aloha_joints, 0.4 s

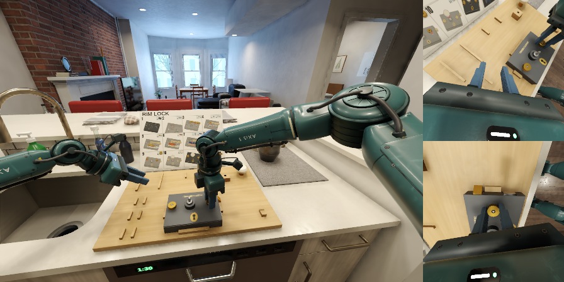R joints 115 14 -124 87 -61 67 135, 489 -53 976, 0 0 -100, -97 -26 -1, 24. L joints 96 55 -97 94 -64 46 -33, 563 167 1033, 34 -63 -69, -88 -48 0, 34. Torso joints 397. Base. Camera 121 -12 1359, 90 -11 -41, -13 -99 0
[1.676, 0.955, -1.698, 1.634, -1.112, 0.804, -0.568, 0.31, 2.015, 0.238, -2.160, 1.511, -1.072, 1.161, 2.351, 0.22, 0.397, 0.000, 0.000, 0.000]

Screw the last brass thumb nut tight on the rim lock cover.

[1.676, 0.955, -1.698, 1.634, -1.113, 0.804, -0.568, 0.31, 2.020, 0.234, -2.163, 1.507, -1.065, 1.165, 2.384, 0.57, 0.397, 0.000, 0.000, 0.000]
